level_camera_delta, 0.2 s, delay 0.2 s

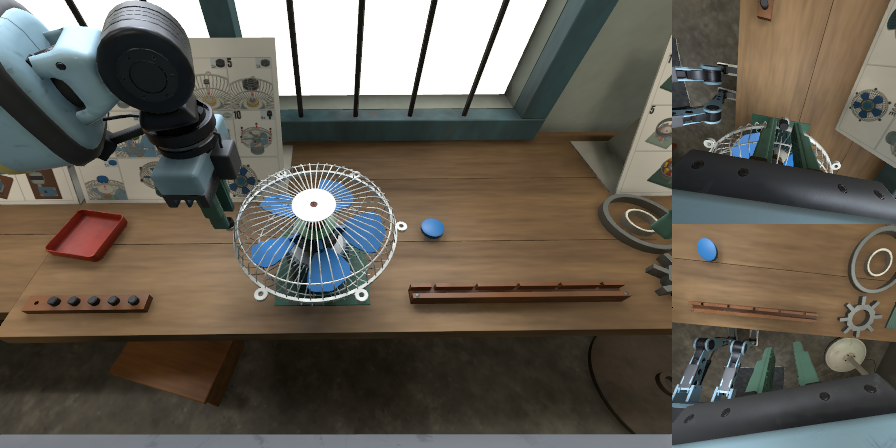R 386 266 211, 0 100 0, 94 0 33, 27. L -160 327 276, 1 100 0, 2 0 100, 22. Base. Head 0 52. Camera 1262, 0 79 62, 100 0 0

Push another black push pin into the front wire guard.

R500500500 L480471496500500500500 B500500500
